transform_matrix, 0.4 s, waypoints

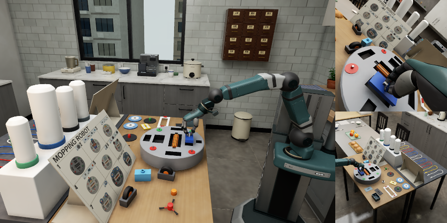R 355 -546 983, 6 -2 -100, 40 -92 4, 1, tips 15 38 124, 23 55 125, 6 54 125. Base. Camera 1296 -241 1495, -84 -39 -37, -43 90 2
matrix: 0.915 0.400 0.056 0.355 0.402 -0.916 -0.018 -0.546 0.044 0.039 -0.998 0.983; gripper: 0.001; thumb: 0.015 0.038 0.124; index: 0.023 0.055 0.125; middle: 0.006 0.054 0.125
base: 0.000 0.000 0.000

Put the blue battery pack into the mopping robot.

matrix: 0.916 0.398 0.056 0.356 0.400 -0.916 -0.019 -0.545 0.043 0.040 -0.998 0.981; gripper: 0.000; thumb: 0.015 0.053 0.118; index: 0.022 0.047 0.122; middle: 0.005 0.046 0.121
